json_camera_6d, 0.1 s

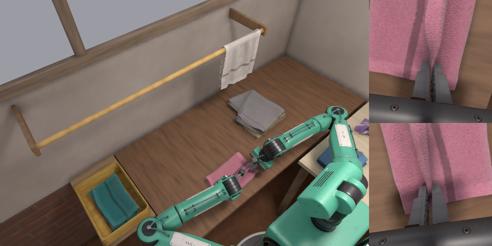R 348 229 1383, -35 55 76, -61 -75 26, 6. L 203 329 1306, 4 31 95, 62 74 -26, 4. Base. Camera 1258, -4 -65 -76
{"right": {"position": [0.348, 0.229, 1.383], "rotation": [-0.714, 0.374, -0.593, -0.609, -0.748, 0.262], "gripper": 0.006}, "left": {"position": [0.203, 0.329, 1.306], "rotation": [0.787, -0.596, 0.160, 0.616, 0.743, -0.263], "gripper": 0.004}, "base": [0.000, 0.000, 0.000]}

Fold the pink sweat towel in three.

{"right": {"position": [0.349, 0.230, 1.385], "rotation": [-0.713, 0.373, -0.593, -0.609, -0.748, 0.262], "gripper": 0.025}, "left": {"position": [0.203, 0.331, 1.308], "rotation": [0.785, -0.600, 0.156, 0.618, 0.740, -0.266], "gripper": 0.030}, "base": [0.000, 0.000, 0.000]}
